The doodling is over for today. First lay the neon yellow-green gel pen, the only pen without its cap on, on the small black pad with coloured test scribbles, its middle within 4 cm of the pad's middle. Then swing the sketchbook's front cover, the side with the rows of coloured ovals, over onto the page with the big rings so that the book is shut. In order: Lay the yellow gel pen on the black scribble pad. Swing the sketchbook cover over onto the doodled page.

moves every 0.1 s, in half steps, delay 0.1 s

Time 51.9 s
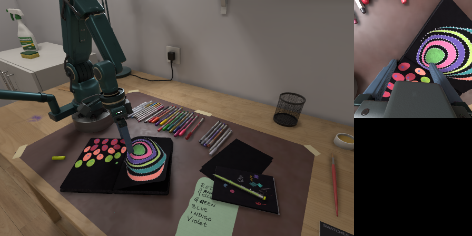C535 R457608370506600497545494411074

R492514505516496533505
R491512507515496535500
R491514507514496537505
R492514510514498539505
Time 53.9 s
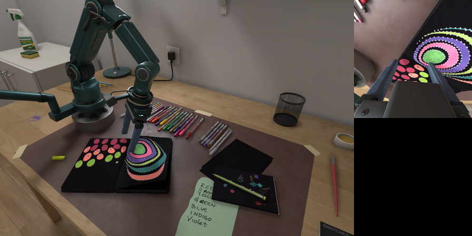C535 R458605370465594502542518411073

R498486499498498487500
R496488501497498473500
R495494502494496464500
R497496503494496457500
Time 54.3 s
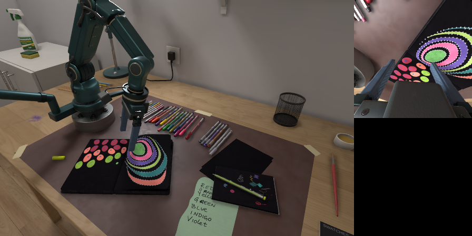C535 R458603370476597501545511411080

R497498503494496457500
R497500503497496456500
R497502503495496460500
R495504502496496464500
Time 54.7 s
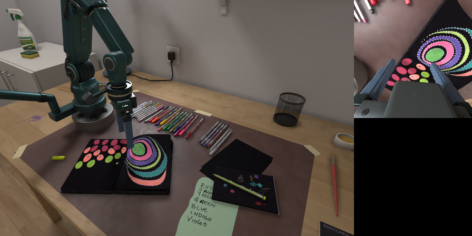C535 R457603371498600498548499412080

R495502502496498475500
hold
hold
hold
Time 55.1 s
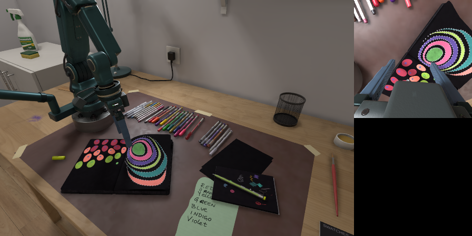C535 R456603371512599496548491413080

hold
R503514497
R505526493
R505532493499500502500
R502530494
